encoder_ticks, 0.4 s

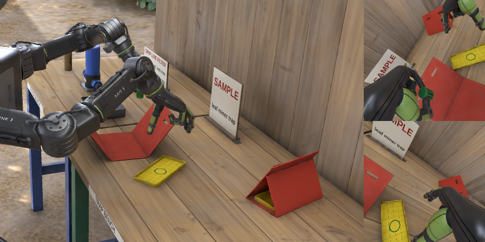R joints 86 1 -63 70 55 -82 33, 573 101 154, 0 1 -100, 87 50 0, 96, tips 15 -11 124, 24 104 125, 7 105 125, -10 40 66, -21 39 60. L joints 97 73 -72 124 76 -86 50, 434 296 175, 0 0 -100, -100 -1 0, 10, tips 18 -29 107, 19 -63 108, 6 -45 63, -10 -43 56, -22 -42 51. Torso joints 275. Base. Camera 842 -1347 823, -15 91 -40, 98 19 7
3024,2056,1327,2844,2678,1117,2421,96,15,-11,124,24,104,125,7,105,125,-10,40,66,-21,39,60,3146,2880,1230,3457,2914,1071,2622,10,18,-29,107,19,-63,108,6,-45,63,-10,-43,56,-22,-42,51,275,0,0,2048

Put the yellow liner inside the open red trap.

3008,2032,1276,2873,2582,1054,2648,96,15,-11,124,24,105,125,6,105,125,-10,40,66,-21,40,60,3142,2946,1243,3470,2940,1085,2574,0,17,-33,104,19,-55,104,6,-45,63,-11,-43,55,-22,-42,50,275,0,0,2048
